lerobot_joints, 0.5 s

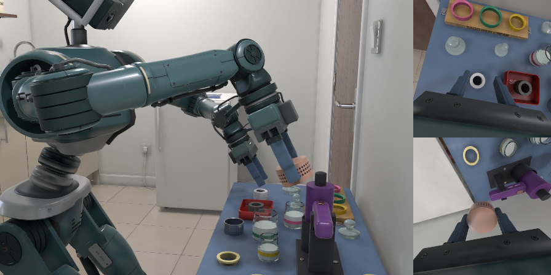R joints 96 56 -85 101 -106 82 -130, 555 -286 229, 45 -5 -89, 9 100 -1, 56. L joints 59 55 -74 122 -138 75 65, 472 203 64, 52 -4 -85, -6 -100 1, 53. Torso joints 345. Base. Camera 544 -1045 435, -18 96 -20, 98 18 0
{"right_j1.pos": 96.3, "right_j2.pos": 55.6, "right_j3.pos": -85.0, "right_j4.pos": 100.7, "right_j5.pos": -105.8, "right_j6.pos": 82.4, "right_j7.pos": -129.9, "right_grip.pos": 51, "left_j1.pos": 58.7, "left_j2.pos": 55.4, "left_j3.pos": -74.1, "left_j4.pos": 122.4, "left_j5.pos": -138.4, "left_j6.pos": 75.3, "left_j7.pos": 64.6, "left_grip.pos": 49, "t1.pos": 345.2, "forward.pos": 0.0, "left.pos": 0.0, "turn_left.pos": 0.0}

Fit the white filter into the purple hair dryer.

{"right_j1.pos": 96.3, "right_j2.pos": 55.6, "right_j3.pos": -85.0, "right_j4.pos": 100.7, "right_j5.pos": -105.8, "right_j6.pos": 82.4, "right_j7.pos": -129.9, "right_grip.pos": 43, "left_j1.pos": 57.6, "left_j2.pos": 55.7, "left_j3.pos": -74.5, "left_j4.pos": 122.1, "left_j5.pos": -139.7, "left_j6.pos": 74.8, "left_j7.pos": 65.5, "left_grip.pos": 46, "t1.pos": 345.2, "forward.pos": 0.0, "left.pos": 0.1, "turn_left.pos": 0.0}
